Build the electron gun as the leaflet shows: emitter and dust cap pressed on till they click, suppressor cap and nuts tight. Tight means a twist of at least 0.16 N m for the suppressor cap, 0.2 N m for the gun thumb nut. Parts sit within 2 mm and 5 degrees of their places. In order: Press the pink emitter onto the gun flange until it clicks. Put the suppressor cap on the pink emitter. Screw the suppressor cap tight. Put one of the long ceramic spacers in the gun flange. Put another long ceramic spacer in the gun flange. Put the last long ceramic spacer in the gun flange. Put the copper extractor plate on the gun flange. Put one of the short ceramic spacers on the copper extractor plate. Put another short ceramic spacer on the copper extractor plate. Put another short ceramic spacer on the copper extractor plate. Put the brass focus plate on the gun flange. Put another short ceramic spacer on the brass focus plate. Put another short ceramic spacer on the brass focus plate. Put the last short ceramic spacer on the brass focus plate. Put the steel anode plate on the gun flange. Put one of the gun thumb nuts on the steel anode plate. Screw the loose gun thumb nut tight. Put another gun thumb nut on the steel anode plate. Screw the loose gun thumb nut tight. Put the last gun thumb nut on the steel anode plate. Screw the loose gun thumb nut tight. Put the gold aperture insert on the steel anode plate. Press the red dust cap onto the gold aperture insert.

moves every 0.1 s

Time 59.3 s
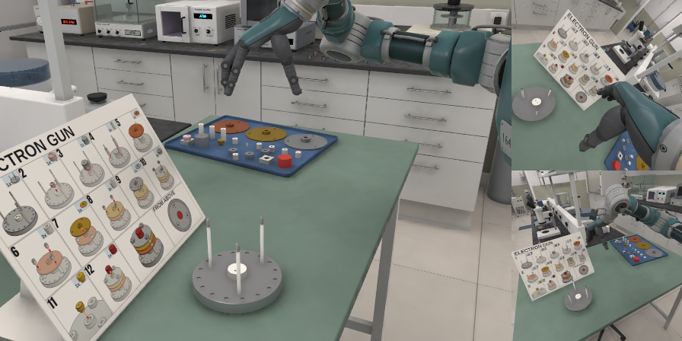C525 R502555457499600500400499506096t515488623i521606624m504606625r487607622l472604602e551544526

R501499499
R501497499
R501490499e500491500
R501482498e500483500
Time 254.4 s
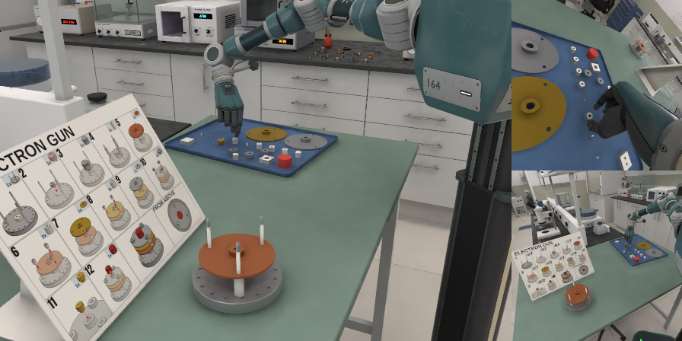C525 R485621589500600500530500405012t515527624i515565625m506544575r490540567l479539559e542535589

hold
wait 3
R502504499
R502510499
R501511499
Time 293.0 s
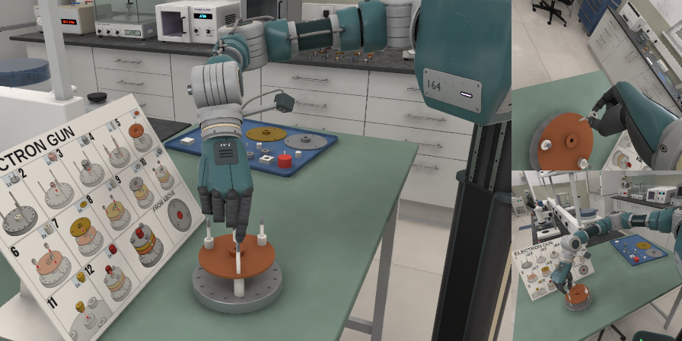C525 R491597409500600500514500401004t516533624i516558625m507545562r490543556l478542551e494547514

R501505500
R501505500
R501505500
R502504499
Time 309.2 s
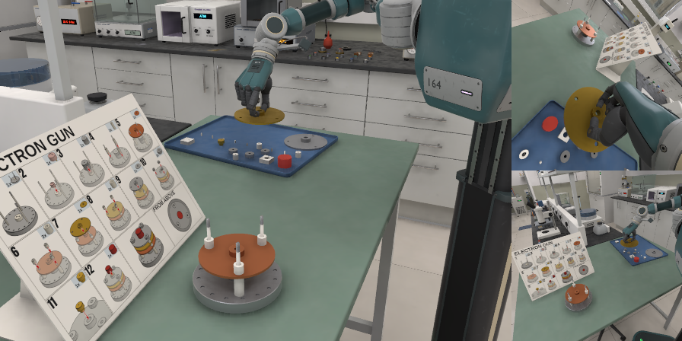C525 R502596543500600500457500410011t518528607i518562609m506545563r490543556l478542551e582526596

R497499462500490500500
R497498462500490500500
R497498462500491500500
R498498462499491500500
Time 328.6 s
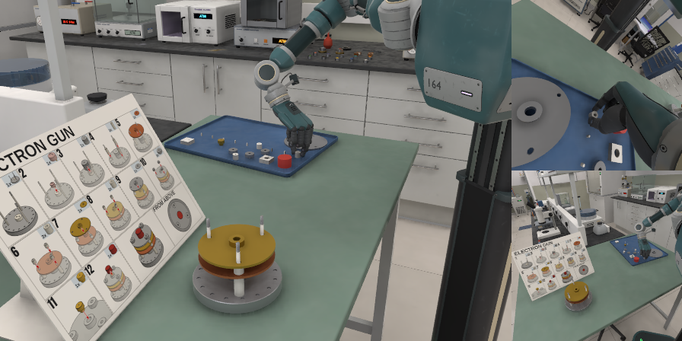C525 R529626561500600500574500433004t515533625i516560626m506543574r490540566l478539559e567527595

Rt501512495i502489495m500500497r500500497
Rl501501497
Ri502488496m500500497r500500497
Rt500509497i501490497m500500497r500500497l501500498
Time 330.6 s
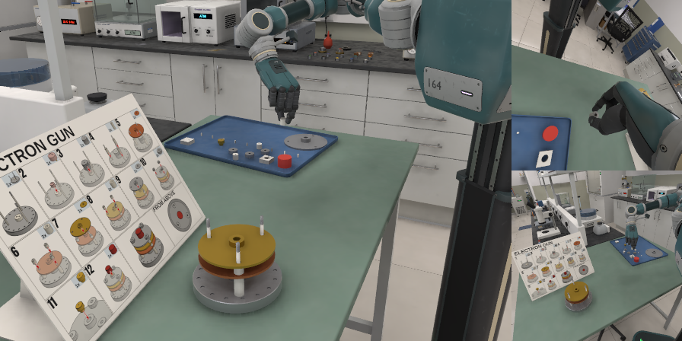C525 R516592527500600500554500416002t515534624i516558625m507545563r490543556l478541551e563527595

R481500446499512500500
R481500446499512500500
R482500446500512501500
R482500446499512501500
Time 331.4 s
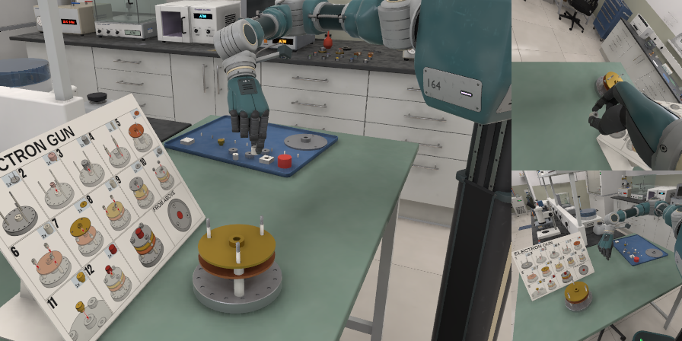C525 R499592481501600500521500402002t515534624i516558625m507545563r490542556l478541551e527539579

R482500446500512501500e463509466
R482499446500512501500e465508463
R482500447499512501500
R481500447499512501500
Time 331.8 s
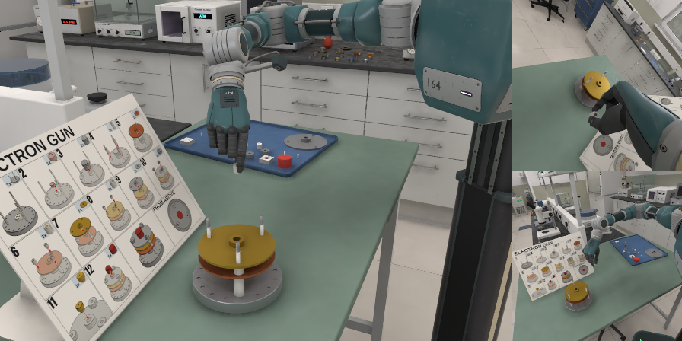C525 R490592458501600500504500400002t515534624i516558625m507545563r490542556l478541551e511542563

R482501447500512501500
R482501447500513501500
R482501448500512501500
R485502455500510501500e484499460
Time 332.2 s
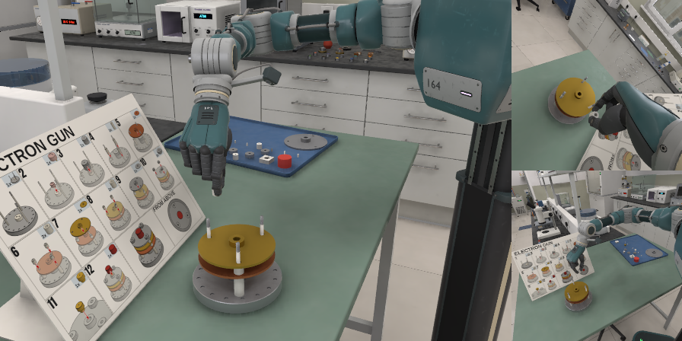C525 R482592436501600500486501401002t515534624i516558625m507545563r490542556l478541551e500545542

R488504465499509501500e489499467
R493508479e495504481
R497511491500502501500
R500508497t502510497i501492497r500501500
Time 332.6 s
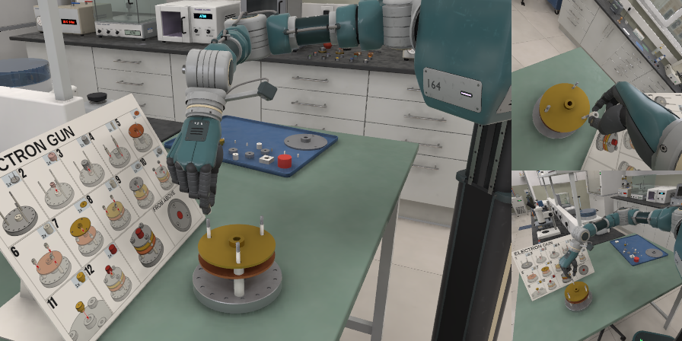C525 R478596428500600500479500402002t515534624i516558625m507545563r490542556l478541551e497545533

Rt502506498i500495498
Rt502505499i500496499m500500502r500500501l501500501
Rt501505499r500499502l501499502
Rt500505499m500499503
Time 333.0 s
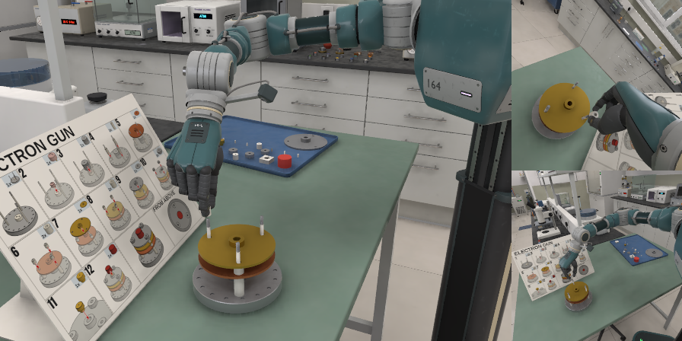C525 R478596428500600500479500402003t517534624i516560626m507545564r490542558l479541552e496546533

Rr500499502
R502500500
hold
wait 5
R503500499
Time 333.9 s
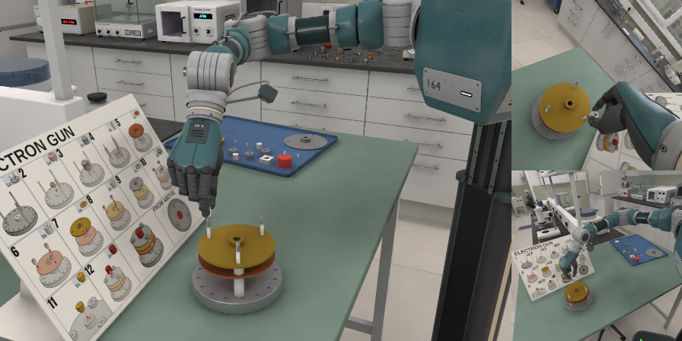C525 R478596428500600500479500402003t516534624i516559626m507544566r490542559l479540553e497546533

R504502498
R504503498
R502504499t499505498i501494498m500500501l500500501
R502505500
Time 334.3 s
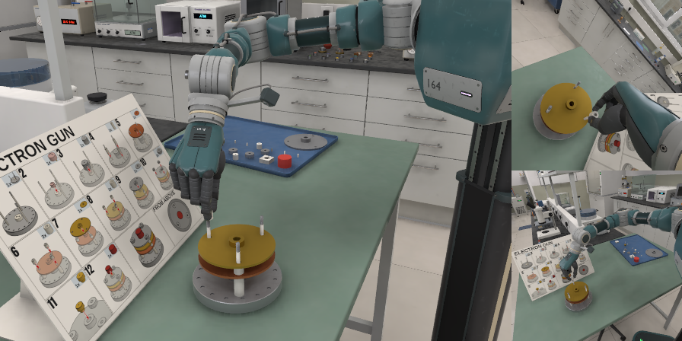C525 R479598427500600500479500402002t516534624i516559626m507544566r490542559l478540553e497546532

R502505500
R501504500
R501504499
R502503499
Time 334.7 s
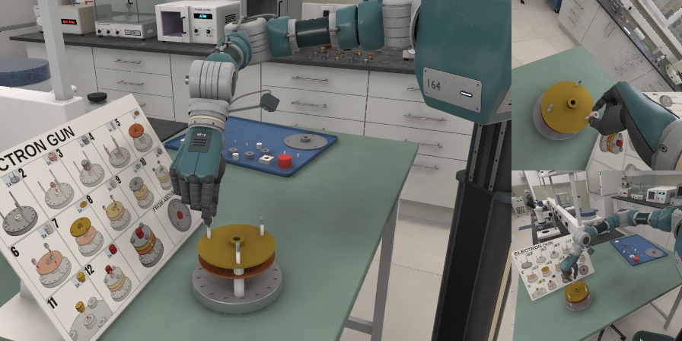C525 R479600427500600500479500402003t515534624i516559625m507544567r490542559l478540554e497548532

hold
R501500500
hold
hold
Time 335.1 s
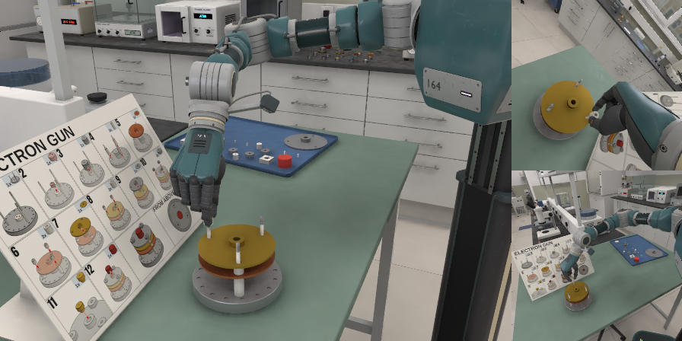C525 R479600427500600500479500402003t515534624i516559625m507544567r490542559l478540554e497548532

R502508499
R502516499
R502516500
R501510500
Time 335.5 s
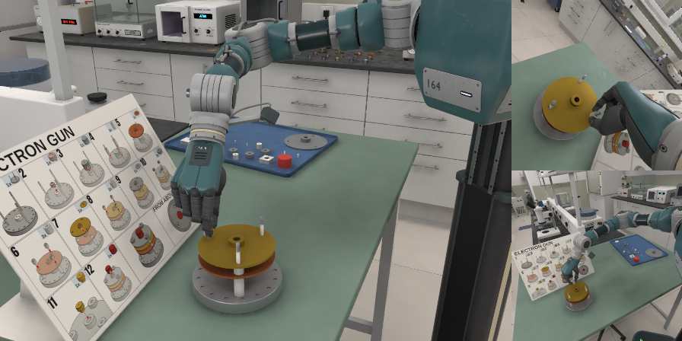C525 R479606427500600500479500402002t515534624i516559625m507544567r490542559l478540554e497550532

R501505500
hold
hold
Rt501503499i501496499
R501499500t500501500i500499500
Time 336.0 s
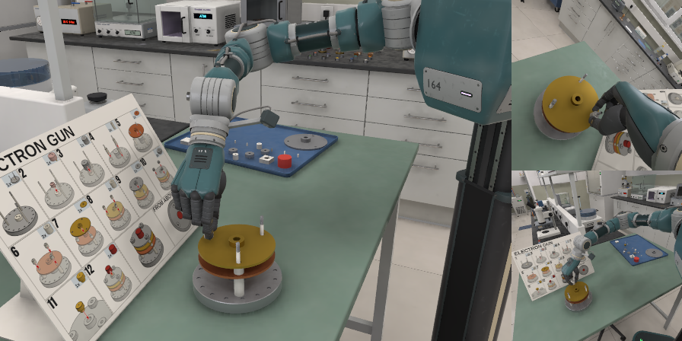C525 R479607427500600500479500402002t515534624i516559625m507544567r490542559l478540554e497551532

Rt500499500i500501500
Rt500499500
R502499499t500498500i500502500
Rt500497500i500502500
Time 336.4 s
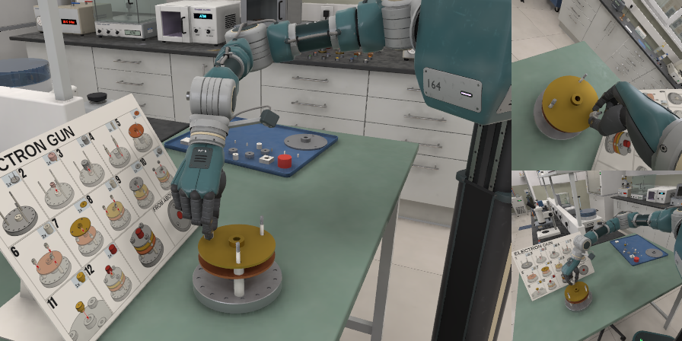C525 R479607427500600500479500402005t515533624i516560625m507544567r490542559l478540554e497551532

Rt500495500i499505500m500500501r500500501l500500501
Ri499505500m500499503r500499503l501499502
Rm500500505r500499505l501498503
R501497500m499500505r500499505
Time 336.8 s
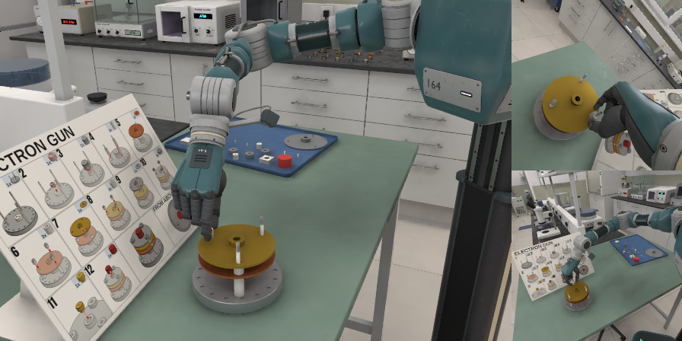C525 R479607427500600500479500402012t515528624i515566626m507543570r490541562l479539556e497551532

R501486500m499500504r500499503l500499502
R502474502r500500502l500500502
R504467511500499500500
R505467523500498500500r500500501
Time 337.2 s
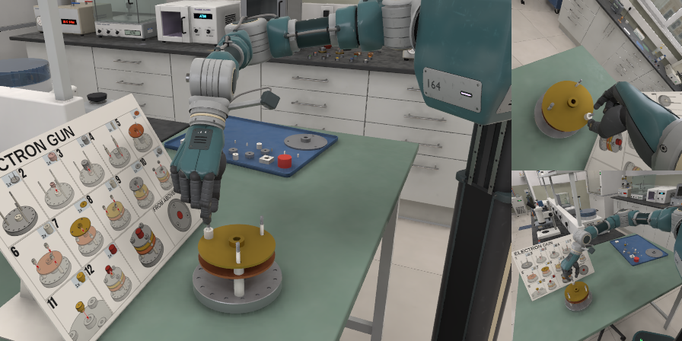C525 R480597429500600500480500402012t515528624i515566626m506543573r490540565l479538558e497547535

R507479537500496500500l500501501e510487535
R508493547500495500500
R509499552500495500500
R509500552500494500500
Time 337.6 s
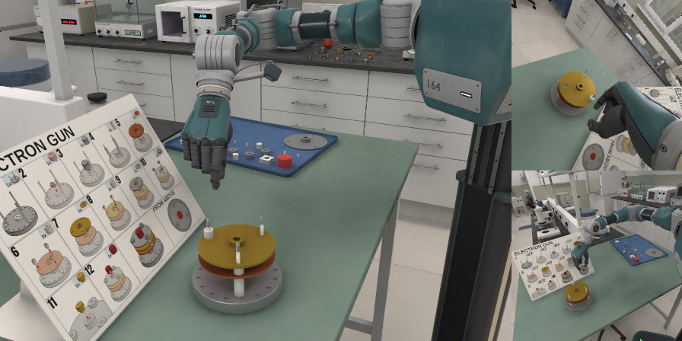C525 R482592449499600499486499401012t515528624i515566626m506543573r490540566l478539559e504543553

R509500551501494500500
R509500550501495500500
R509500551501495499500
R509500551501495499500
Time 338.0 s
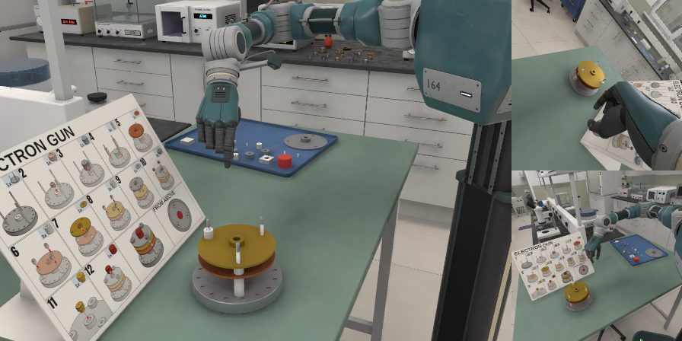C525 R486592472500600500494500400012t515528624i515566626m506543573r490540566l478539559e518541571

R509500551500495500500
R509500552500494500500
R509500552501494500500
R509500551501495500500
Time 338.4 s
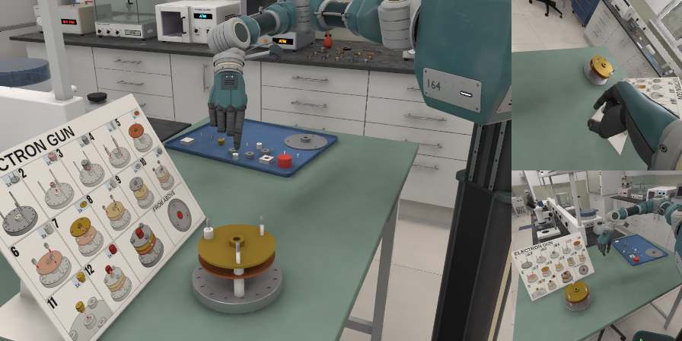C525 R490592495499600499503499400012t515528624i515566626m506543573r490540566l478539559e534536584

R509500551501495500500
R509499551501495500500
R509500551501495499500e533492514
R509500551501494499500
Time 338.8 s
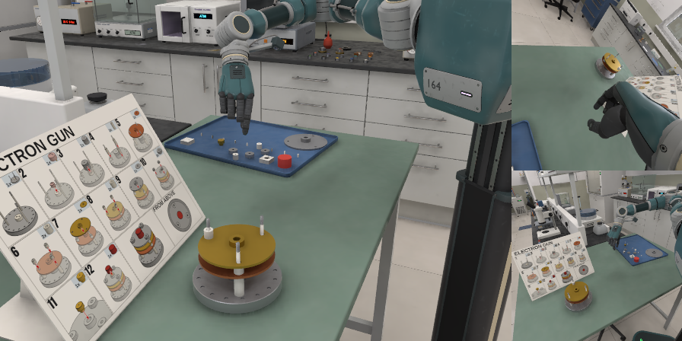C525 R494592517500600500510500401012t515528624i515566626m506543573r490540566l478539559e550531592

R508500551500494500500
R509500552501495500500
R509500552501495500500
R509500551501494500500
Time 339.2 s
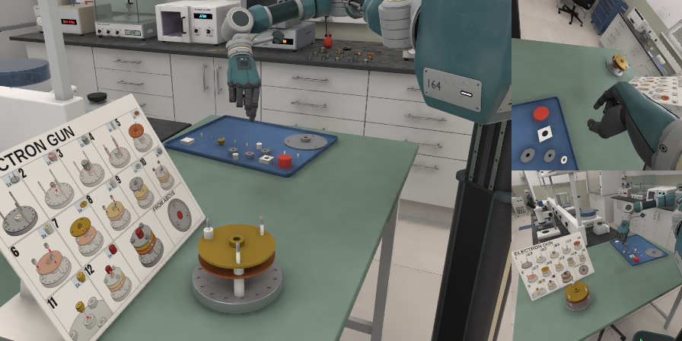C525 R497592540500600499518499402012t515528624i515566626m506543573r490540566l478539559e562528595

R508502551501493500500
R508505550501493499500
R508510549501493499500
R508516547501494500500
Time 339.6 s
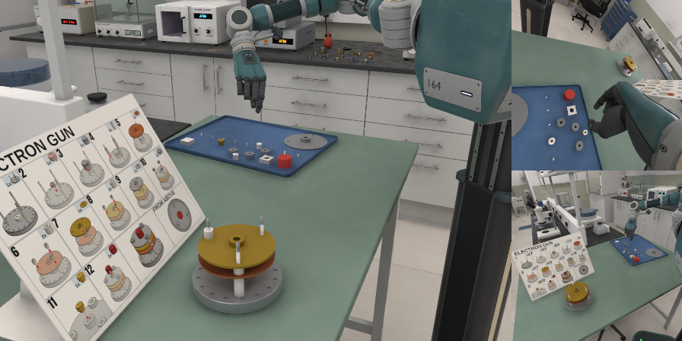C525 R501595563500600499528499404012t515528624i515566626m506543573r490540566l478539559e568526596

R507526541
R506536532
R503543518
R501544506
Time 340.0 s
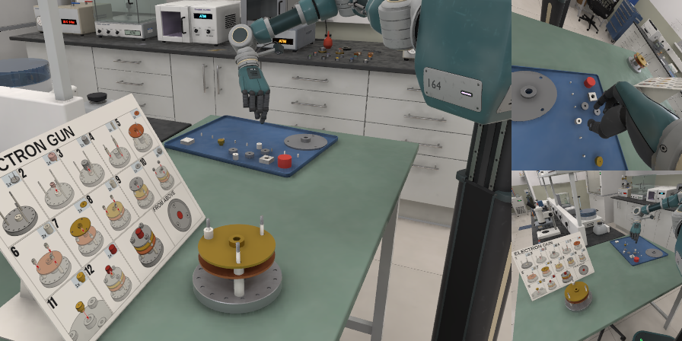C525 R503610577500600499531499405012t515528624i515566626m506543573r490540566l478539559e565528595

R500535500
R501523499
R502511499
hold
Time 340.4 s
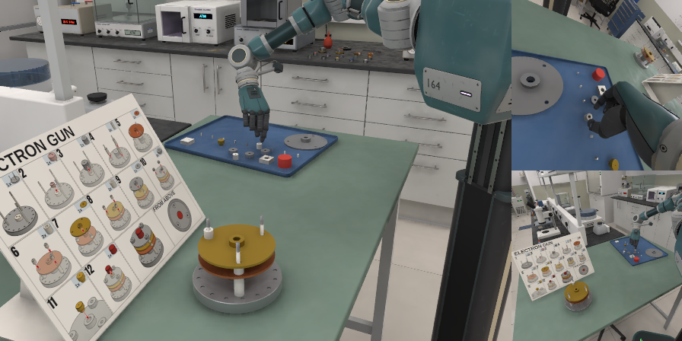C525 R503621578500600500531500405012t515528624i515566626m506543573r490540566l478539559e560530595

hold
hold
hold
R500499499
R499499499
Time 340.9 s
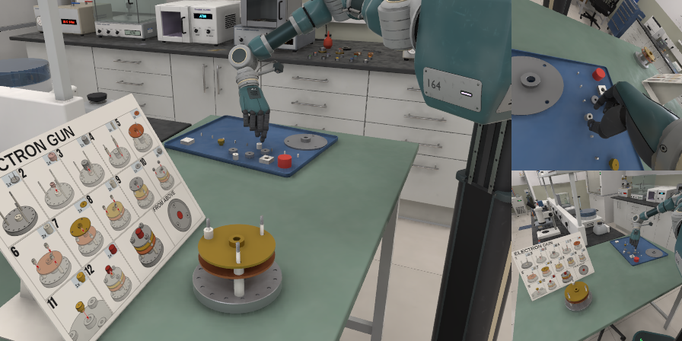C525 R503621578500600500531500405012t515528624i515566626m506543573r490540566l478539559e560530595

hold
hold
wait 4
R501505499
R501511499
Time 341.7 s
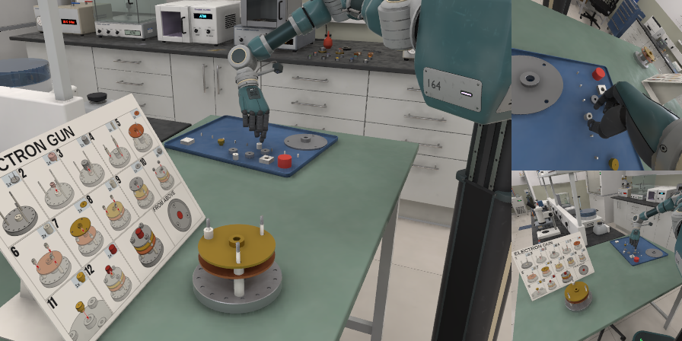C525 R503622578500600500531500405012t515528624i515566626m506543573r490540566l478539559e560530594

R501513499
R501511499
R501506499
hold
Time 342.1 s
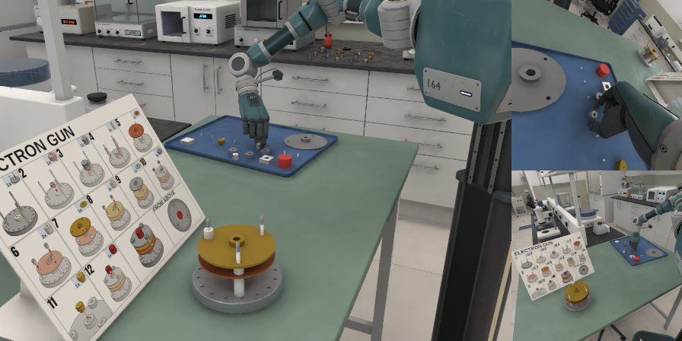C525 R503627578500600500531500405012t515528624i515566626m506543573r490540566l478539559e557531594

hold
Rt500502501i500497500
Rt500504500i500494500
Rt500504500
Rt500505500i500494500
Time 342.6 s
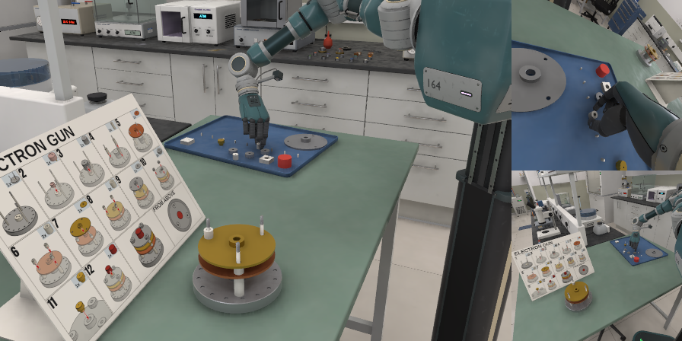C525 R503627578500600500531500405007t515531624i515562626m506543573r490540566l478539559e557531594

Rt500504500i501494500m500500501
Rt500504500i501494500
Rt501503499i501495498
Rt501508497i501492496m500500497r500501498l501500498
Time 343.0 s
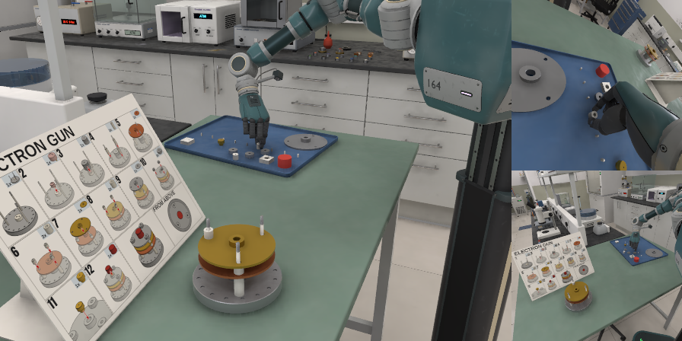C525 R503626578500600500531500405004t515532625i516559626m506543574r490540566l478539559e557531594

Rt501511496i501490495r500500497
Rl501500497
Rt501511497i502490497m500500497r500500497
Ri502489497m500500497r500500497l500500498
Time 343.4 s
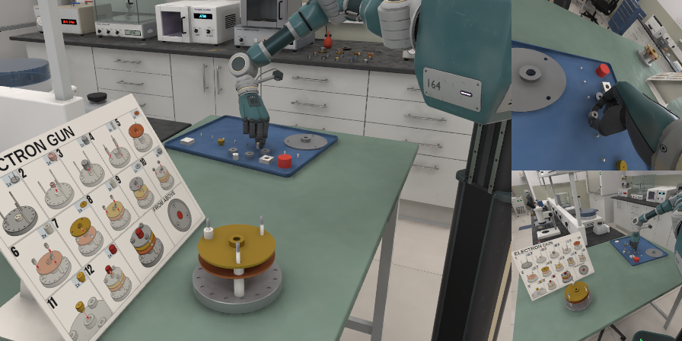C525 R503627578500600500531500405003t515533624i516558625m506543571r490540563l479539556e557531594

Rm500500497r500500497l500500498
R501498499t501511497m500500497r500500497l500500498
R501491499m500500497l500501498
R501481499m500500497r500501497l500501498e508499502
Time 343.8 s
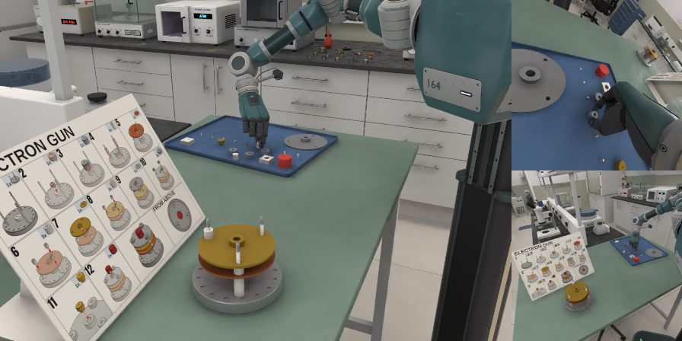C525 R503625578500600500531500405003t515533624i516558626m506544567r490540559l479540554e558530594

R501468499e513498503
R501458498m500500497l500501498e515495503
R501453494r499501498e517496503
R500452487e514496502
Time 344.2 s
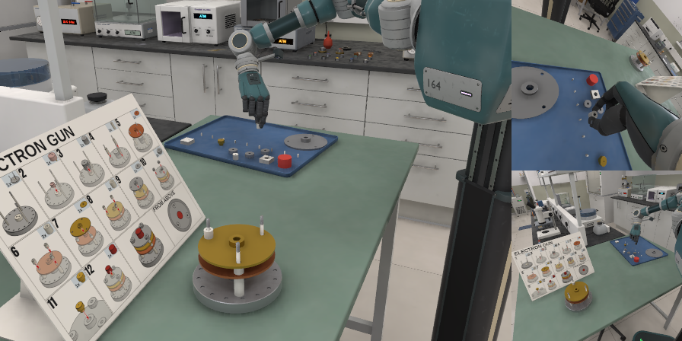C525 R503608577499600500531500405003t515533624i516558626m506544564r490541557l478541552e566528596

R500458474m500501499r499501499l500501499
R501468462500501499500
R500479453500503499500m500501499r500502499
R500488449499505500500
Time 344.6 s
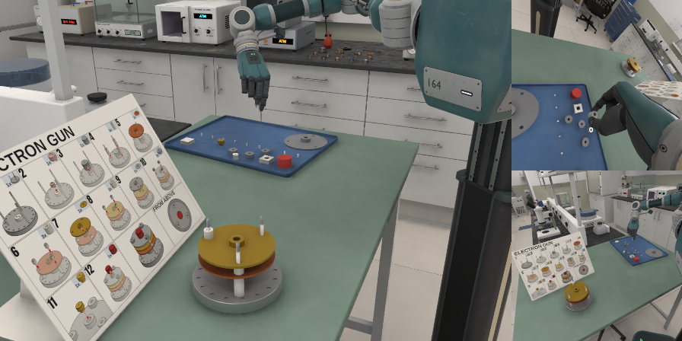C525 R503594562500600501529501404004t515533624i516558626m506545563r490542556l478542551e570527596

R500495447499505500500
R500498446499504500500
R500500446499504500500
R500500446499504500500
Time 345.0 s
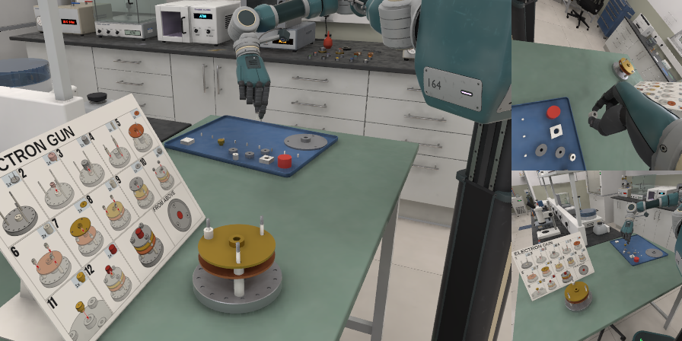C525 R502592539500600500522500403004t515533624i516558626m506545563r490543555l478542551e565527595

R501500446499504500500
R501500446499503500500
R501499447500503500500
R500499447500504501500
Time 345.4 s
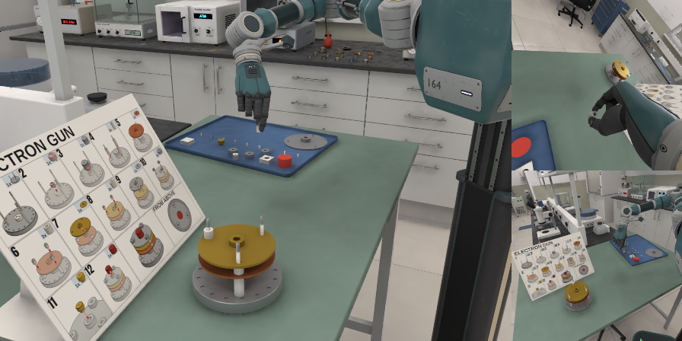C525 R502592516501600501517500402004t515533624i516558626m506545563r490543555l478542551e553530593

R501500446499504501500
R501499446499504500500
R501499447499504500500
R501499447499503500500
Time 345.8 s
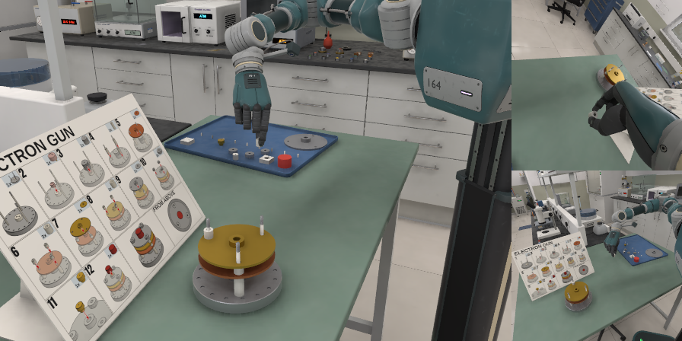C525 R501592493500600500511500401004t516533624i516558626m506545563r490543555l478542551e536535586

R502500447499503500500
R501499446500504501500e461513470
R502499447500504501500e462508466
R502499447499504500500
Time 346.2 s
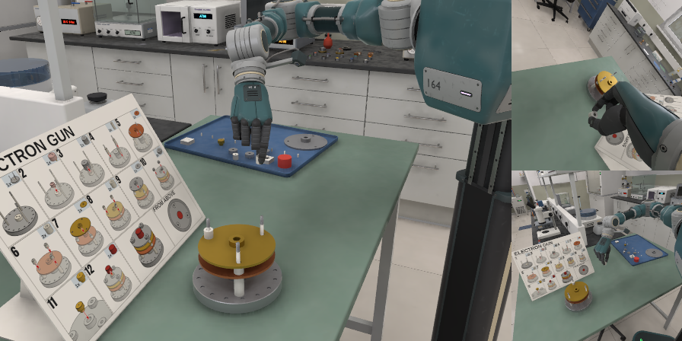C525 R501592469500600501506500400004t516533624i516558626m506545563r490543555l478542551e518541572

R502499447499504500500
R501499447500504500500
R502500447500503500500
R502500449499503501500
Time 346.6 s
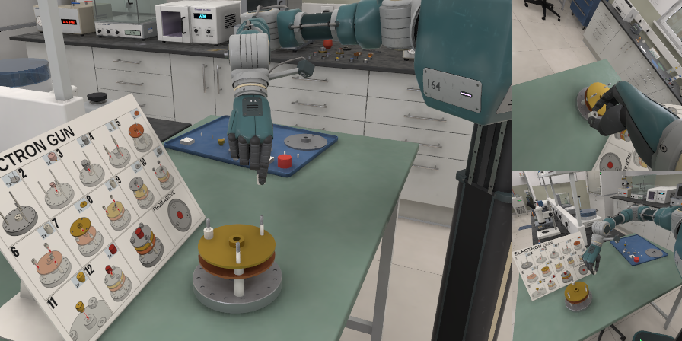C525 R501592446501600501501501400004t516533624i516558626m506545563r490543555l478542551e504545551

R502501454499503501500
R502504462500503500500
R501508477
R501511490
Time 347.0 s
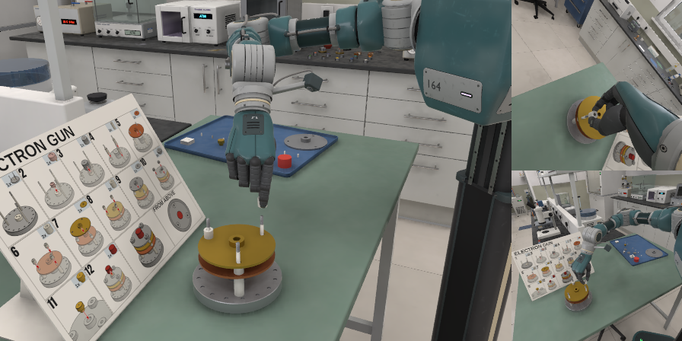C525 R501594430501600501497501400004t516533624i516558626m506545563r490543555l478542551e498548536

R501507498
R502502500499500501500
hold
hold
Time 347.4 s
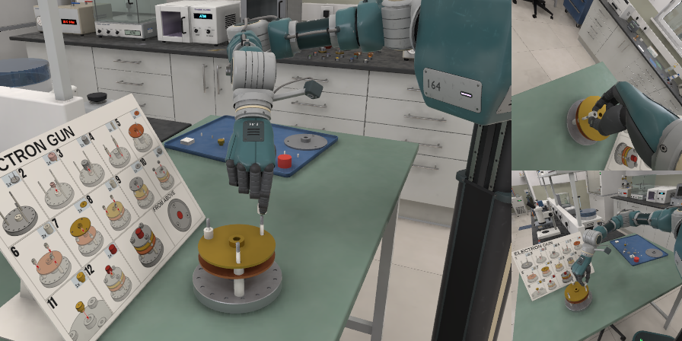C525 R501596429500600500497500400004t516533624i516558626m506545563r490543555l478542551e498549536

hold
hold
hold
R502500500
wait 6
R501500499
R501502499e500498501
R501504499
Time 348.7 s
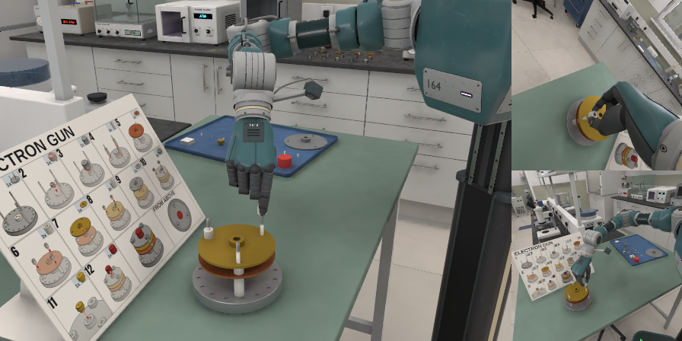C525 R501597429500600500497500400004t516533624i516558626m506545563r490543555l478542551e498549536

R501504499
R501504499
R501504500
R502505500
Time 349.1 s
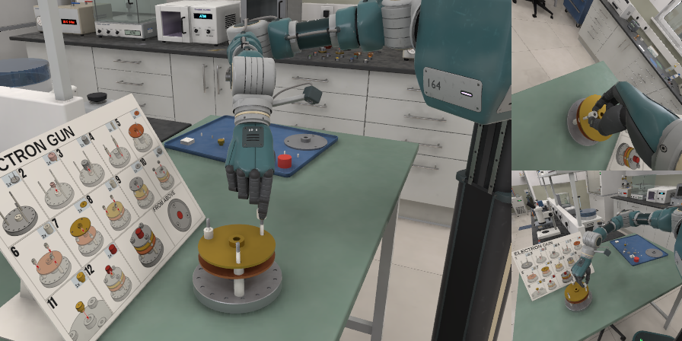C525 R501599429500600500497500400004t516533624i516558626m506545563r490543555l478542551e498549536

R502505500
R502503499
hold
hold
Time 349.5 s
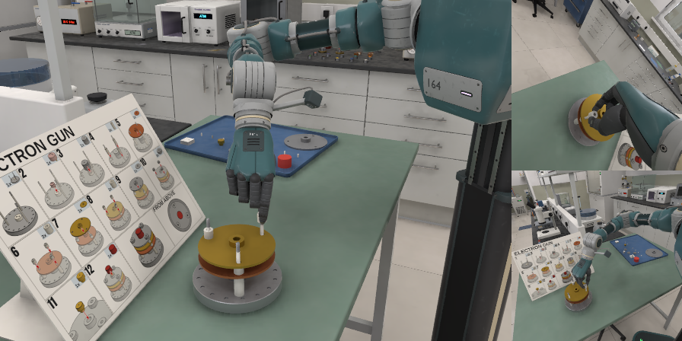C525 R501600429500600500497500400004t516533624i516558626m506545563r490543555l478542551e498550535

hold
R501508500
R501516500
R502516500
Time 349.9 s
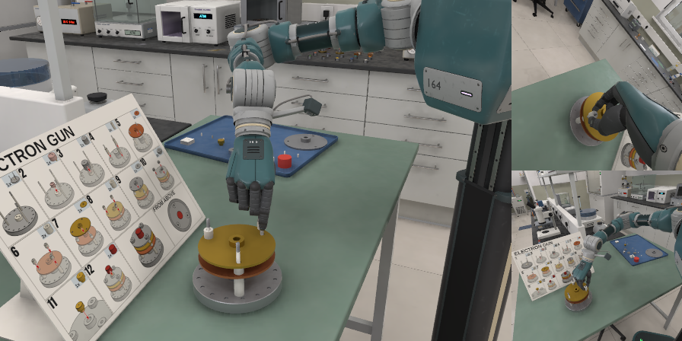C525 R501605429500600500497500400004t516533624i516558626m506545563r490543555l478542551e498552536

R502511499
R501505499
hold
Rt502512496
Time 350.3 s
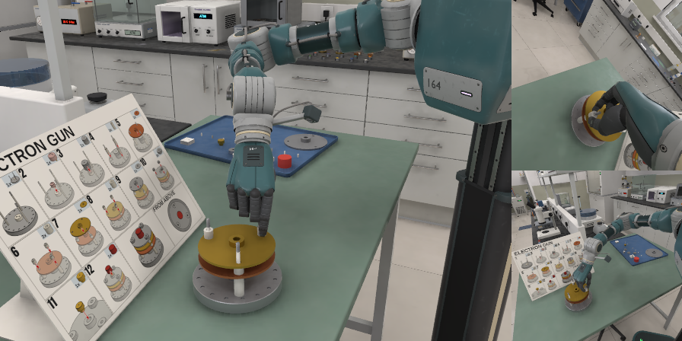C525 R501607429500600500497500400004t516533624i516558626m506545563r490543555l478542551e499553535

hold
Rt502509497i501492497
Rt500503499i500497499
Rt499499500i500501500
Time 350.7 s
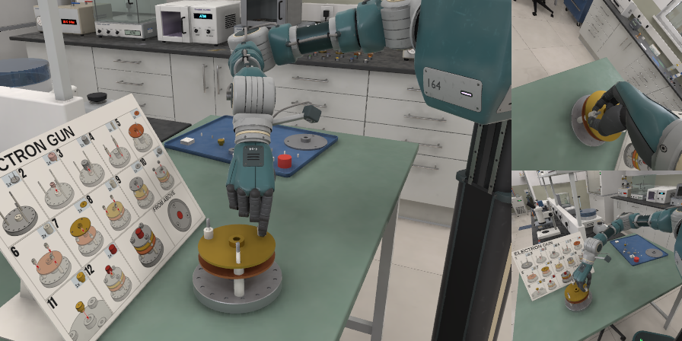C525 R501607429500600500497500400005t516533624i516559626m506545563r490543555l478542551e499553535

Rt499498500i500501500
Rt499498500i500502500
Rt500498500i500502500
Rt500495500i500506500m500500502r500499501l500499501
